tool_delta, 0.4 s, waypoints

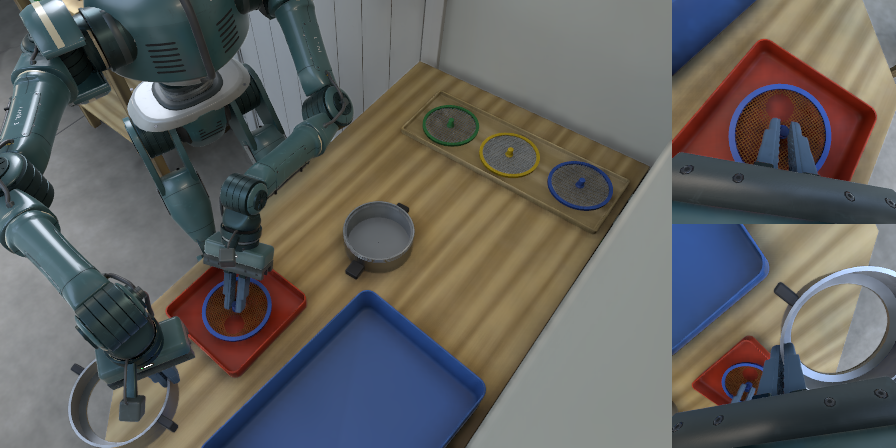R -289 742 252, -1 100 0, -92 -1 -38, 3. L -230 842 417, -19 82 -53, -94 -1 33, 11. Base. Camera 879, -5 82 57, 100 6 0

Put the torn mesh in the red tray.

R500500499500500500497 L498500503501500499497 B500500501
